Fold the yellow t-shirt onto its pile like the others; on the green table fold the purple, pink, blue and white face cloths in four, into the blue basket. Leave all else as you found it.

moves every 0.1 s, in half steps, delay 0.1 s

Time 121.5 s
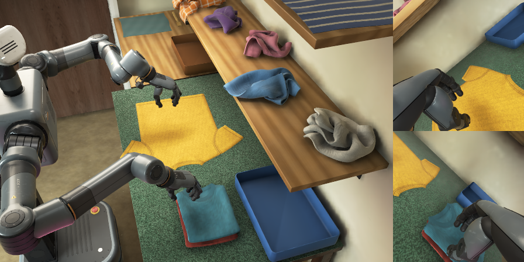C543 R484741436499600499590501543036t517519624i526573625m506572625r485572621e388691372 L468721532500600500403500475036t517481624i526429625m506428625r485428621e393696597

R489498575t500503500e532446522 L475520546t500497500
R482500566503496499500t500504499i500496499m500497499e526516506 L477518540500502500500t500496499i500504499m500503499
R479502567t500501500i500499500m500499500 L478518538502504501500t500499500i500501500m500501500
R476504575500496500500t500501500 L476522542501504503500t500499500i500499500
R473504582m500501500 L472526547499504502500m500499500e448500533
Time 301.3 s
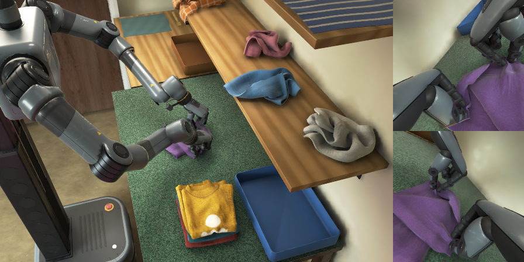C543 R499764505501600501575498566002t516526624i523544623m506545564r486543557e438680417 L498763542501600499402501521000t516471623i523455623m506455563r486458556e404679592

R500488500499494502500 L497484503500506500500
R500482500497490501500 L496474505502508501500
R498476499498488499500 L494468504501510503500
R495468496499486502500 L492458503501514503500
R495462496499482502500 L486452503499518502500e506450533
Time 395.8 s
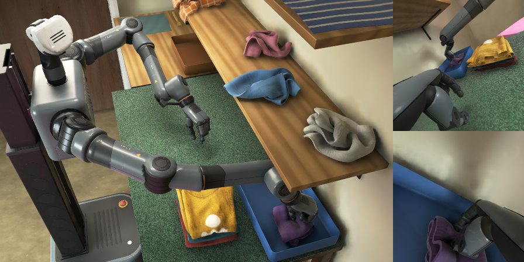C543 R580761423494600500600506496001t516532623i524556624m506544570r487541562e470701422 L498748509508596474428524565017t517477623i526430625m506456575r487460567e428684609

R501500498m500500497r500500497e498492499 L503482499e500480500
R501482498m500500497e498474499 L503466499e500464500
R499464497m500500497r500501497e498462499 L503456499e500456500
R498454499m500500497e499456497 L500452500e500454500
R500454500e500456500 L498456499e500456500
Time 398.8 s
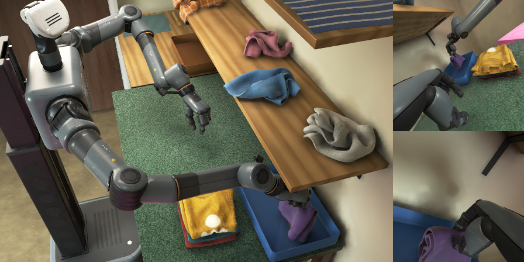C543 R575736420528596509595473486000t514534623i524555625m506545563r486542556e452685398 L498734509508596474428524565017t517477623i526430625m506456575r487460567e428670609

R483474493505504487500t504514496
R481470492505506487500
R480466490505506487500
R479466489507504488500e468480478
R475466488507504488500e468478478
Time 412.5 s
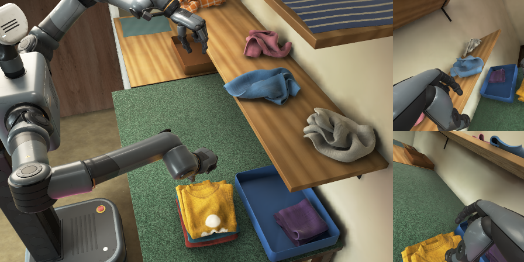C543 R498721442497598519565488575037t517510624i527582625m506543575r487540566e405661381 L500653521523597490411526537025t517482623i526425625m506456575r487460567e396633587

R479500520503474510500 L576480525501494498500
R482498518503478510500 L571484522500494500500
R485498516503480510500 L562488519501494498500
R490500513501484507500 L550494516
R491500511500488504500 L538496513
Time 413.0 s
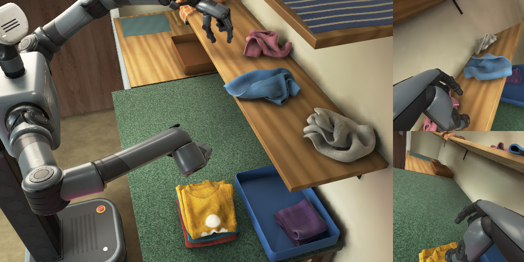C543 R492720448484597519546491588037t517510624i527582625m506543575r487540566e411666382 L520648527524597491409525533025t517482623i526425625m506456575r487460567e407637571

R494498509501492503500 L527498509500498500500
R496498505501496503500 L513498505
R497500501 L504498502501498498500
hold
hold
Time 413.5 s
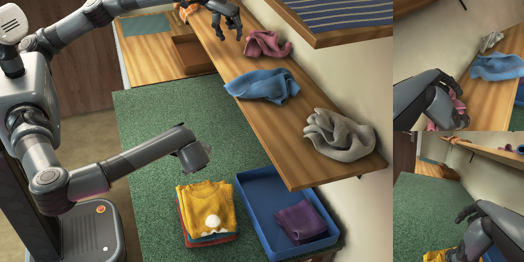C543 R491721449479596518541491591037t517510624i527582625m506543575r487540566e413667383 L526648528524597492409525532025t517482623i526425625m506456575r487460567e411640561

hold
hold
B504500500
B515500500
B527500500
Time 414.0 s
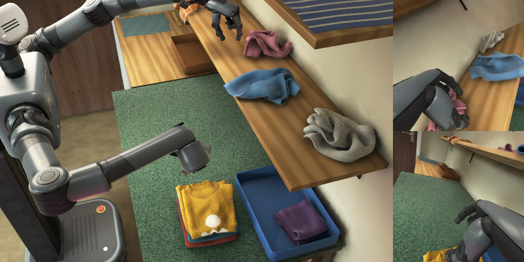C543 R491720450480596518541491591037t517510624i527582625m506543575r487540566e414668383 L526648529525597492409526531025t517482623i526425625m506456575r487460567e412640562

B530500500
B521500500
hold
hold
hold
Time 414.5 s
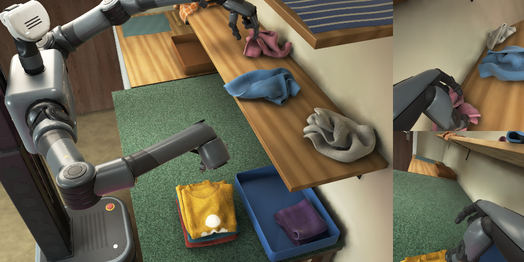C543 R505722453478596518541492591037t517510624i527582625m506543575r487540566e424667386 L541650533523597492408525531025t517482623i526425625m506456575r487460567e422640565

hold
hold
hold
hold
hold
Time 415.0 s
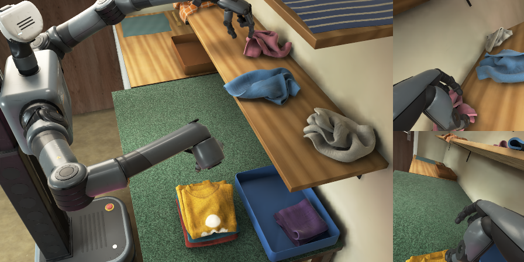C543 R502721452479596518541491591037t517510624i527582625m506543575r487540566e424668386 L537648532524597492409526531025t517482623i526425625m506456575r487460567e422640565

hold
hold
R502502501 L504504502502500501500t500494500i499505500
L506508500504502500500
L502508496507502499500i499506500
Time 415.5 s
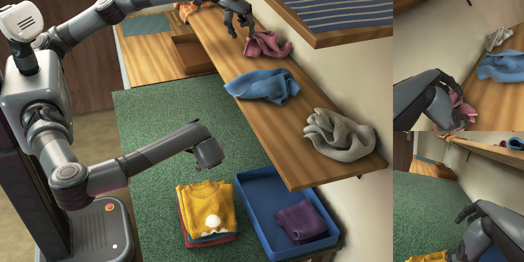C543 R502720453480596518541491591037t517510624i527582625m506543575r487540566e424667386 L537648532524597492409525532024t517482623i526426625m506456575r487460567e422640564

L496506494512502498500t500496500i499505500
L496506494514504497500t501499500i500503499
L499508493514506497500t501494499i500507498m500500498r500500499
L502510494513504499500t500501500i500501500m500500501r500500501
L500510494513504499500t500497499i500504499m500500499r500500499
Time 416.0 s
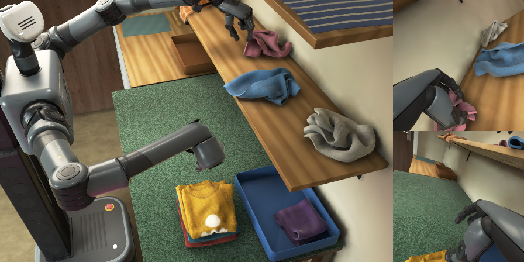C543 R502721453480596518541491591037t517510624i527582625m506543575r487540566e424668386 L537650531526596502410524537013t517475623i525435624m506456574r487460566e422640564

L499510493514504497500t500493498i499507498m500500497r500500497
L498508495514504497500t499500501i500498501m500500501r500499500
L498510495514504497500t500502501m500500502r500500501
L500510494514504497500m500500502r500500502
L500510494514506497500
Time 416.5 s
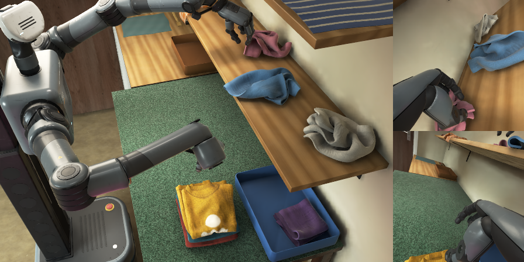C543 R502721453480596518541491591037t517510624i527582625m506543575r487540566e424668386 L537653529528595514412520544010t517473623i525436625m506456575r487459566e423640563

L500510494514506497500
L500510496513504499500
L498510495513504499500
L500510496514504497500
L500508496512504498500
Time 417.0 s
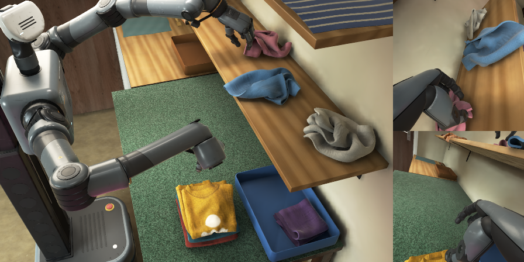C543 R502721453480596518541491591037t517510624i527582625m506543575r487540566e424668386 L537656528531592525415515550012t517474623i525434625m506456575r487460567e423640562

L499506497509502499500
L499504497
L499502497503500499500
hold
L499500502
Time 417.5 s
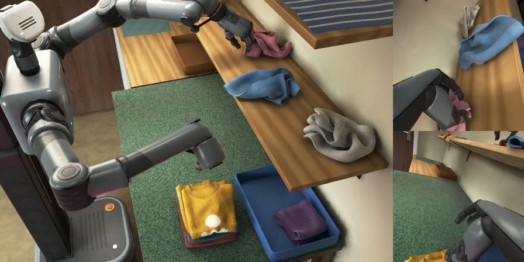C543 R502721453480596518541491591037t517510624i527582625m506543575r487540566e424668386 L537657527533589531416512552012t517474623i525434625m506456575r487460567e423640561

hold
hold
L503504503498502499500
L508510507496504500500
L511514511496504500500
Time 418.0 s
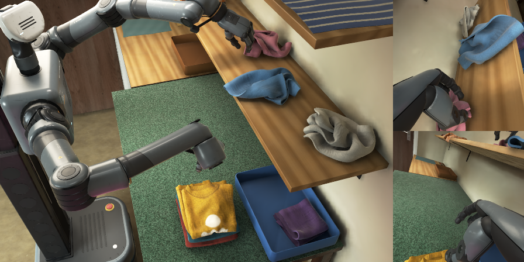C543 R502721453480596518541491591037t517510624i527582625m506543575r487540566e424668386 L537658528533589531416513553012t517474623i525434625m506456575r487460567e423640562

L514514512494504498500
L516512513494504498500
L516510513
L514510508
L510508506
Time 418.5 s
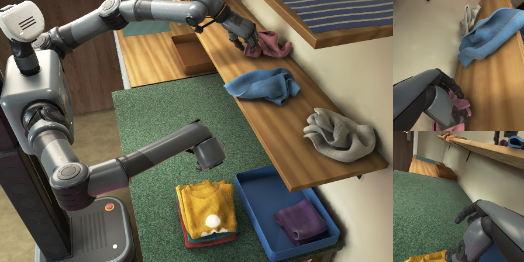C543 R502721453480596518541491591037t517510624i527582625m506543575r487540566e424668386 L541661531535590526418516555012t517474623i525434625m506456575r487460567e425644562

L507504505
hold
hold
hold
hold
L500498500
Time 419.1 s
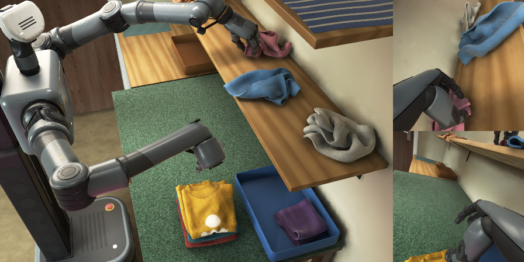C543 R502721453480596518541491591037t517510624i527582625m506543575r487540566e424668386 L543663532535590526418516555012t517474623i525434625m506456575r487460567e425645561

L500496500
hold
hold
hold
L502502501t500495500i500506500
L503504499
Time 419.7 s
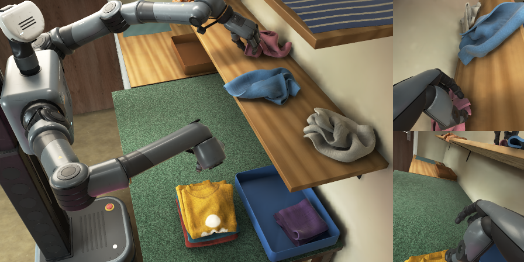C543 R502721453480596518541491591037t517510624i527582625m506543575r487540566e424668386 L543662532535590526418516555012t517474623i525434625m506456575r487460567e425645560

L501504498i500507499
L501504498t500496500i500507499
Lt500496500
Li500504500
Lt500496500i500504500
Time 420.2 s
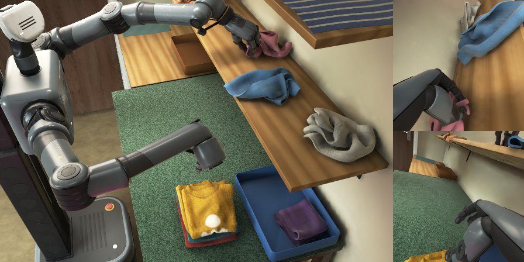C543 R502721453480596518541491591037t517510624i527582625m506543575r487540566e424668386 L544663531535590526418516555000t517467623i524444625m506456575r487460567e426646560

Lt500496500i500504500
Lt500496500i500505500
Lt500495500i500505499
Lt500494500i500506499
Lt500493499i500506498
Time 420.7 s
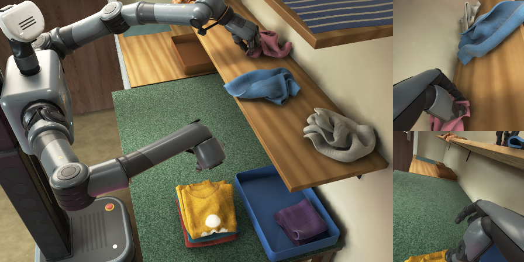C543 R502721453480596518541491591037t517510624i527582625m506543575r487540566e424668386 L544663531535590526418516555000t517464624i524447626m506456575r487460567e426646560

Lt500494498
Lt501488496i499513495m500500498r500500498
Lt502484494i499518493m500500497r500500497
Lt502483494m500500497
Lm500500497r500500497 B499500500
Lm500500497r500500497 B491500500
Lm500500497 B478500500
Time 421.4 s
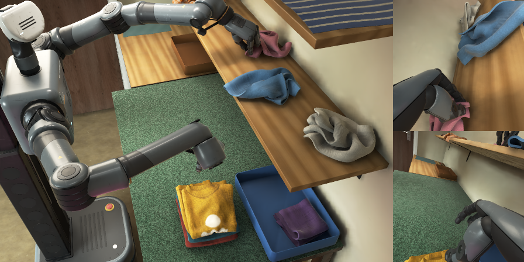C543 R502721453479596518541491591037t517510624i527582625m506543575r487540566e424668386 L544663531535590526418516555000t515464624i524449625m506456571r487460563e426646560

Lm500500497r500500497 B469500500
Lm500500497 B473500500
Lm500500497r500499497 B486500500
Lm500500497
Lm500500497r500499498
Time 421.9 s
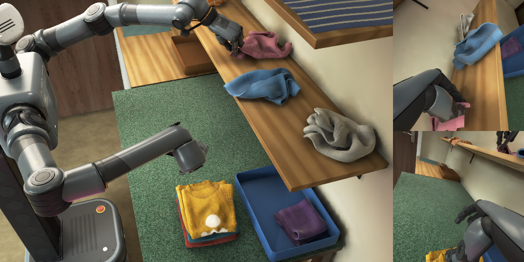C543 R488719449481596519541491591037t517510624i527582625m506543575r487540566e412667383 L529661527536590526418517555000t515464624i524449625m506456567r487459559e414646556

Lm500499498r500499498
hold
Lr500499499
hold
hold
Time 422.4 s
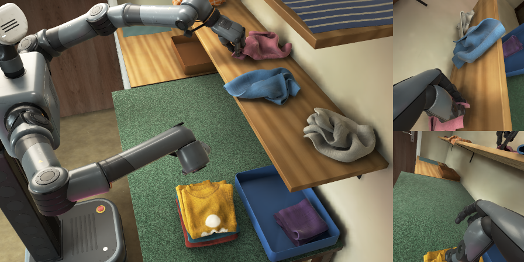C543 R490720449480596518541491591037t517510624i527582625m506543575r487540566e413668383 L532663528535590526418516555000t515464624i524449625m506455564r486458556e414646556

hold
hold
hold
hold
hold
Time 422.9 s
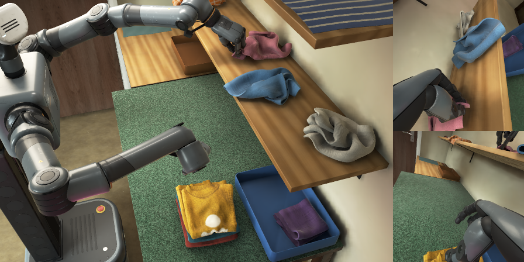C543 R491721450480596518541491591037t517510624i527582625m506543575r487540566e413668383 L532663528535590526418516555000t515464624i524449625m506455564r486457556e414646556

hold
L497494501498500499500
L491488501
L487482501496498498500
L486478503494498500500
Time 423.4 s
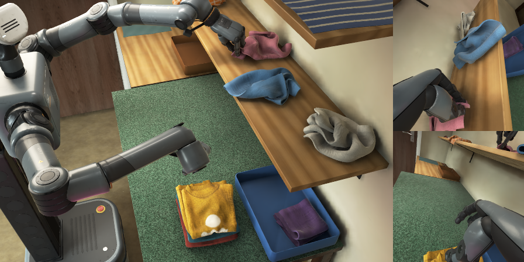C543 R491721450479596518541491591037t517510624i527582625m506543575r487540566e413668383 L532662528535590525418516555000t515464624i524449625m506455564r486457556e414645558

L484472502494500500500
L480470501494500500500
L475466503492498499500
L471460503490498498500
L466456504488498497500
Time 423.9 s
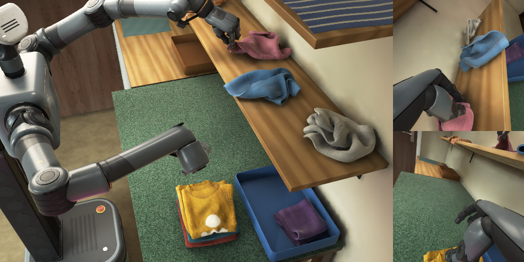C543 R491721449479596518541491591037t517510624i527582625m506543575r487540566e413668383 L527654529536591520417521552000t515463624i524449625m506455564r486457556e411641565

L462456504486496497500
L459456505486496497500e470474542
L455456503488498497500
L453456505490500498500
L451458504489500500500
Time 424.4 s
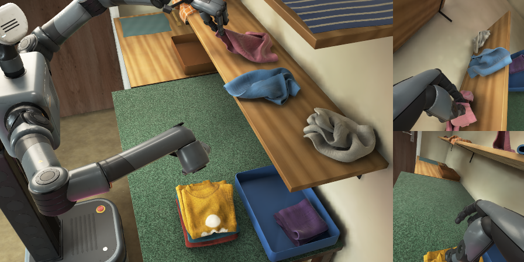C543 R491721450479596518541491591037t517510624i527582625m506543575r487540566e413668383 L516642529538592510417530547000t515463624i524449625m506455564r486457556e403635576

L451460504491502501500
L451460504494502500500
L451462504493502501500
L447464502493502501500e468486526
L445468503494502500500e463486528
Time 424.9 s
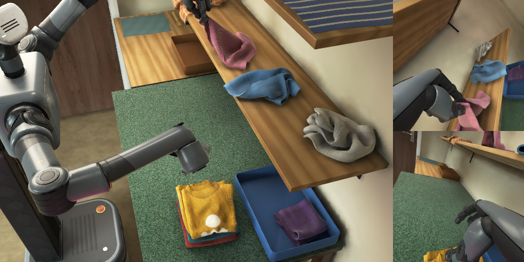C543 R491721450479596518541491591037t517510624i527582625m506543575r487540566e413668383 L503631530539592502418534546000t515463624i524449625m506455564r486457556e395632585

L444472505493502501500e464490531
L442476504491504501500e466494531
L439484501491504501500
L440494499496504505500
L441502497496506509500
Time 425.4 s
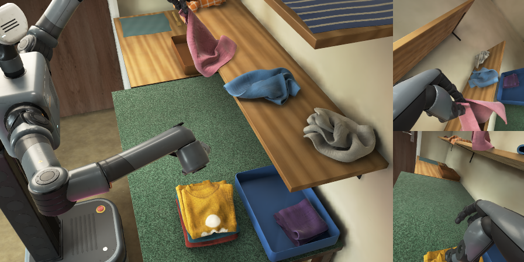C543 R491721450479596518541491591037t517510624i527582625m506543575r487540566e413668383 L487624530540592495419538545000t515463624i524449625m506455564r486457556e385629594

L439508495497508512500
L439512495497508512500
L441514496497508512500e470500520
L443518496497506512500
L444522494499508513500
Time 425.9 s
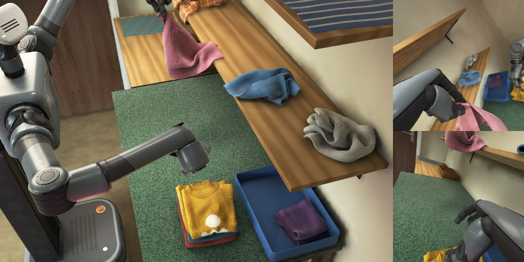C543 R491721450479596518541491591037t517510624i527582625m506543575r487540566e413667383 L470627529530595490419531549000t515463624i524449625m506455564r486457556e377630601

L450530497498510514500
L464540498501510513500
L478550502504510512500
L488558502506510511500
L493562501504508510500e497510507
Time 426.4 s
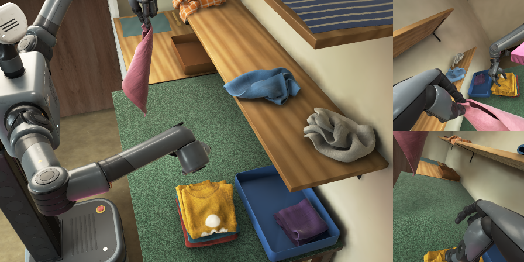C543 R491721450480596518541491591037t517510624i527582625m506543575r487540566e413667383 L458637528518598488420522556000t515463624i524449625m506455564r486457556e372633605

L496562500505506509500
L496560500506506507500
L497562501506506507500
L499562502505508509500
L502560501505508509500
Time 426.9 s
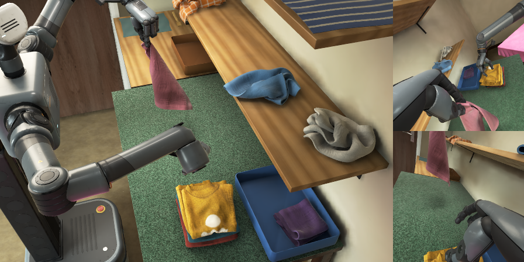C543 R491721450480596518541491591037t517510624i527582625m506543575r487540566e413667383 L456654528510599493423512562000t515463624i524449625m506455564r486457556e373637608

L504558500506506507500
L506552500505504504500e509506499
L508548501505504504500
L508540501505504504500
L508536501503504503500
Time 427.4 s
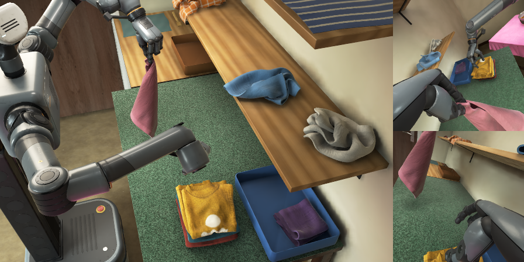C543 R491721450480596518541491591037t517510624i527582625m506543575r487540566e413667383 L457670529504600497426505567000t515463624i524449625m506455564r486457556e375640608

L507532503503502503500
L506526502503502503500
L506520500
L504514500502502501500
L502506501
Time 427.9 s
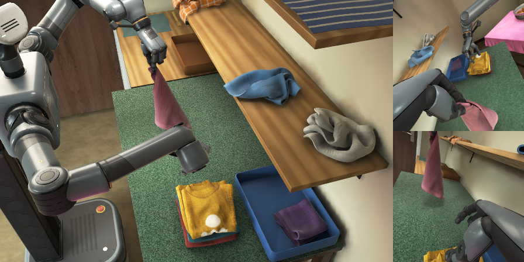C543 R491721450480596518541491591037t517510624i527582625m506543575r487540566e413667383 L459678529500600500428501569000t515463624i524449625m506455564r486457556e378643608

hold
hold
hold
L500500500
hold
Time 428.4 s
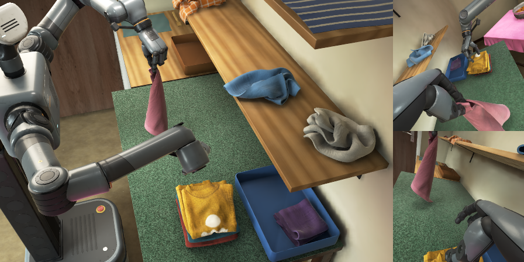C543 R491721450480596518541491591037t517510624i527582625m506543575r487540566e413667383 L460679529500600500428500569000t515463624i524449625m506455564r486457556e379643608

hold
hold
hold
hold
hold
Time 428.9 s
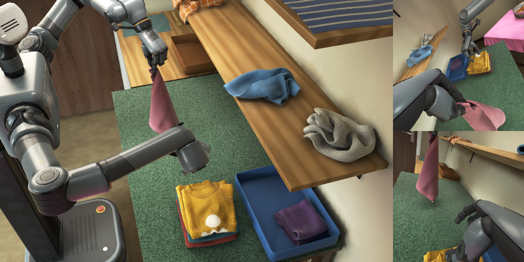C543 R491721450480596518541491591037t517510624i527582625m506543575r487540566e413667383 L460679529500600500428500569000t515463624i524449625m506455564r486457556e379643608

hold
hold
hold
hold
hold
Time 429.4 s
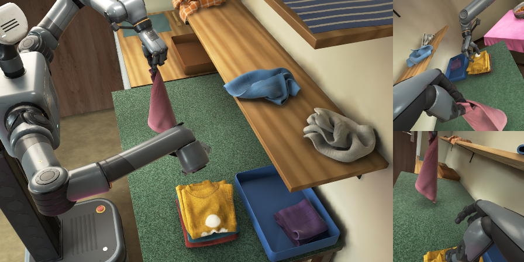C543 R491721450480596518541491591037t517510624i527582625m506543575r487540566e413667383 L460679529500600500428500569000t515463624i524449625m506455564r486457556e379643608

hold
hold
hold
hold
hold
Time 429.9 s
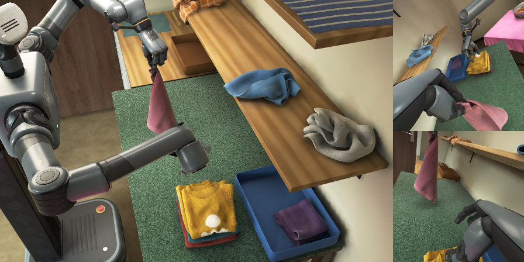C543 R491721450480596518541491591037t517510624i527582625m506543575r487540566e413667383 L460679529500600500428500569000t515463624i524449625m506455564r486457556e379643608

hold
hold
hold
hold
hold
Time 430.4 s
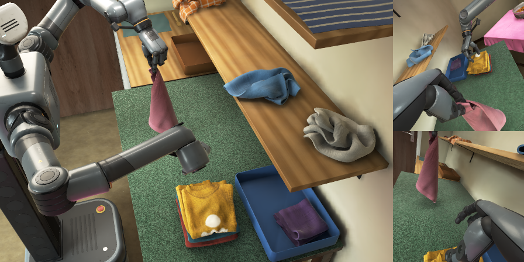C543 R491721450480596518541491591037t517510624i527582625m506543575r487540566e413667383 L460679529500600500428500569000t515463624i524449625m506455564r486457556e379643608

hold
hold
hold
hold
hold
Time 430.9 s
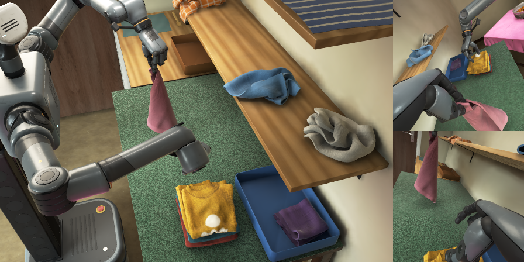C543 R491721450480596518541491591037t517510624i527582625m506543575r487540566e413667383 L460679529500600500428500569000t515463624i524449625m506455564r486457556e379643608

hold
hold
hold
hold
hold
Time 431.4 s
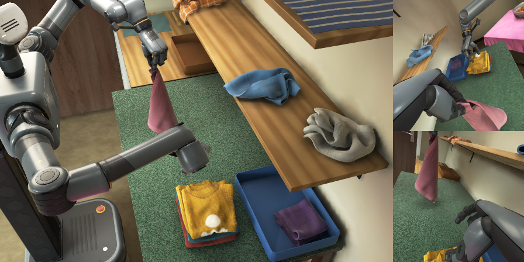C543 R491721450480596518541491591037t517510624i527582625m506543575r487540566e413667383 L460679529500600500428500569000t515463624i524449625m506455564r486457556e379643608

hold
hold
hold
hold
hold
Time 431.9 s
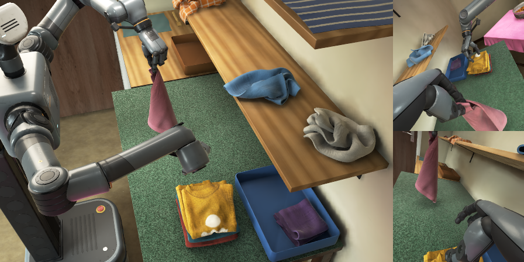C543 R491721450480596518541491591037t517510624i527582625m506543575r487540566e413667383 L460679529500600500428500569000t515463624i524449625m506455564r486457556e379643608

hold
hold
hold
hold
hold
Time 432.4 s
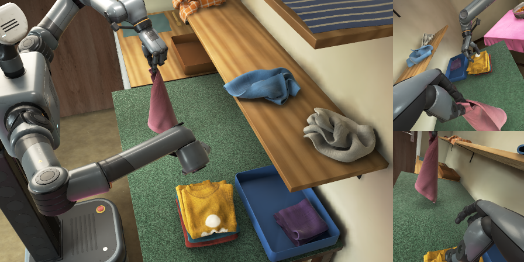C543 R491721450480596518541491591037t517510624i527582625m506543575r487540566e413667383 L460679529500600500428500569000t515463624i524449625m506455564r486457556e379643608

hold
hold
hold
hold
hold
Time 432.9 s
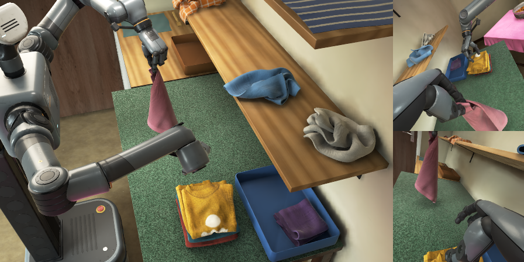C543 R491721450480596518541491591037t517510624i527582625m506543575r487540566e413667383 L460679529500600500428500569000t515463624i524449625m506455564r486457556e379643608

hold
hold
hold
hold
hold
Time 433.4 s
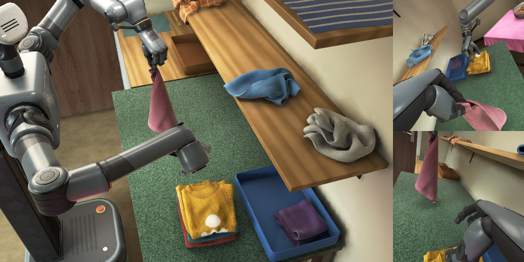C543 R491721450480596518541491591037t517510624i527582625m506543575r487540566e413667383 L460679529500600500428500569000t515463624i524449625m506455564r486457556e379643608

hold
hold
hold
hold
hold
